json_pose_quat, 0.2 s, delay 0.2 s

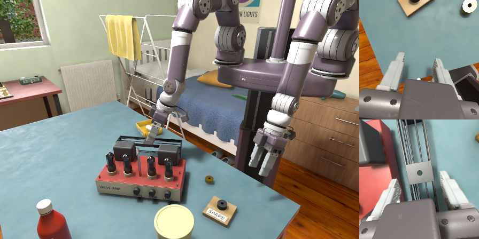R 387 -377 125, 14 -36 -92, -94 -33 -2, 71. L 386 33 108, 34 -15 -93, -75 -64 -17, 50. Base. Camera 1017 51 573, -80 -39 -45, -45 90 1
{"right": {"position": [0.387, -0.377, 0.125], "rotation": [0.107, 0.798, -0.570, 0.166], "gripper": 0.071}, "left": {"position": [0.386, 0.033, 0.108], "rotation": [0.006, -0.885, 0.427, -0.188], "gripper": 0.050}, "base": [0.000, 0.000, 0.000]}

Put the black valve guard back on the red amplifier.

{"right": {"position": [0.391, -0.390, 0.102], "rotation": [0.107, 0.798, -0.569, 0.167]}, "left": {"position": [0.387, 0.033, 0.108]}}
